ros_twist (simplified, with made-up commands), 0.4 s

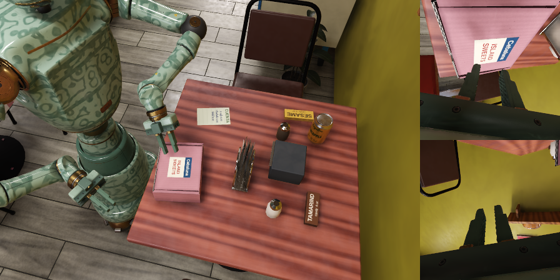R 398 -293 944, 99 -10 -11, 10 100 -1, 16. L 457 -26 963, 55 -36 -75, 82 40 41, 31. Base. Camera 873 -465 1910, -28 48 -83, 86 51 0

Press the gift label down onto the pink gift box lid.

right_twist: {linear: {x: 0.000, y: 0.000, z: 0.000}, angular: {x: 0.00, y: 0.00, z: 0.00}}
right_gripper: {position: 0.016}
left_twist: {linear: {x: 0.027, y: -0.011, z: -0.018}, angular: {x: 0.34, y: 0.17, z: 0.17}}
left_gripper: {position: 0.018}
cmd_vel: {linear: {x: 0.000, y: 0.000}, angular: {z: 0.000}}
